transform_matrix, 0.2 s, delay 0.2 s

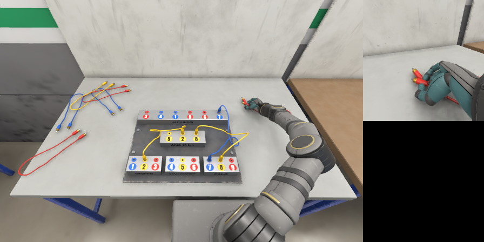R 679 -199 0, 42 61 -67, 83 -56 1, 3, tips 15 29 89, 16 52 89, 5 38 58. Base. Head 0 50. Camera 16 158 651, 64 0 -77, 0 -100 0
matrix: 0.370 0.830 0.418 0.679 0.559 -0.558 0.613 -0.199 0.742 0.007 -0.671 0.000; gripper: 0.003; thumb: 0.015 0.029 0.089; index: 0.016 0.052 0.089; middle: 0.005 0.038 0.058
base: 0.000 0.000 0.000
head: 0.001 0.873

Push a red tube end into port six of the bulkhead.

matrix: 0.373 0.831 0.413 0.679 0.557 -0.556 0.617 -0.197 0.742 0.000 -0.670 0.026; gripper: 0.000; thumb: 0.016 0.039 0.085; index: 0.017 0.044 0.087; middle: 0.006 0.038 0.055
